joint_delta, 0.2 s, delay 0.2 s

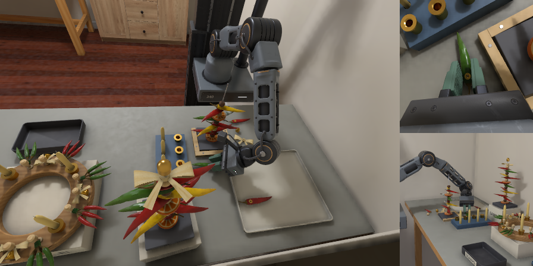R joints -3 53 80 -45 72 -47, 567 -104 832, -19 -68 -71, -96 28 -1, 18. Torso joints 440. Base. Camera 854 -262 1392, -59 18 -78, 13 98 13

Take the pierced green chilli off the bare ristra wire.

R500508498500495502514 B500500500
